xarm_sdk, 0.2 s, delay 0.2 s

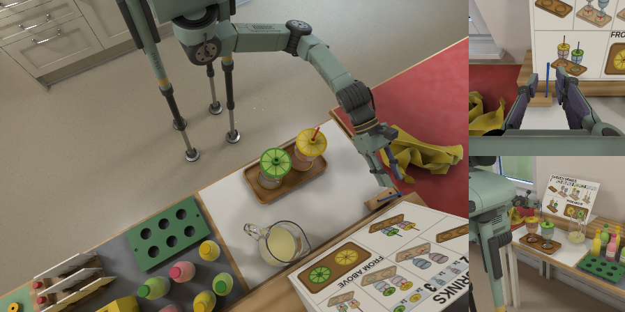R 825 308 185, 92 6 -39, 6 -100 0, 32. Base. Camera 841 -172 905, -34 15 -93, 44 90 -1
arm.set_servo_cartesian([825.1, 308.2, 184.5, -180.0, -66.7, 3.5])
arm.set_gripper_position(227)
base.move(0.0, 0.0, 0.0)

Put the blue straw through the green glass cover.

arm.set_servo_cartesian([832.0, 308.5, 181.2, -180.0, -66.8, 3.5])
arm.set_gripper_position(205)
base.move(-0.1, 0.2, 0.0)
